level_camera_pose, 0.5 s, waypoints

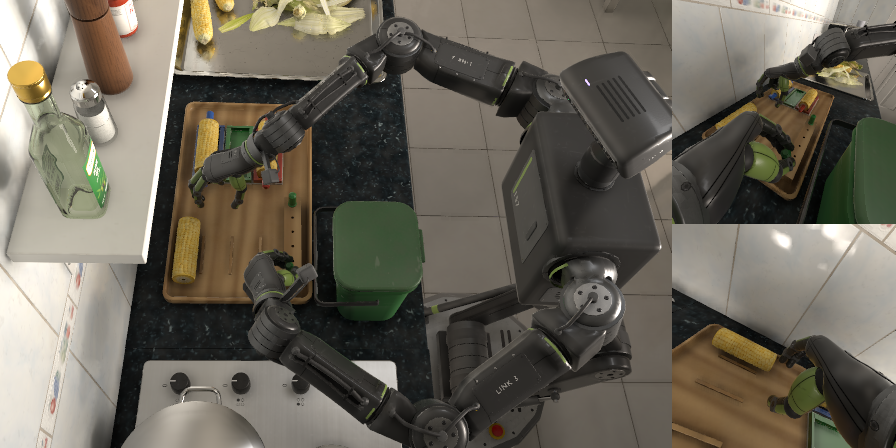R -165 1138 727, -15 97 -20, -99 -16 0, 53, tips 15 13 124, 23 80 125, 6 81 125, -10 40 66, -22 40 59. L -13 1093 559, 45 72 53, 74 3 -67, 8, tips 16 -35 124, 24 -55 125, 6 -60 125, -10 -41 57, -22 -41 51. Base. Camera 1227, 6 86 51, 100 -7 0
R459785432485597480401484500053t500500500i500500500m500500500r500500500l500500500 L497773390545572553574503433008t500500500i500500500m500500500r500500500l500500500 B500500500

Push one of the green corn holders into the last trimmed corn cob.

R449785412480596479402479498053 L496771376547566559576505435000t500482493i498508497m499511495r500499499
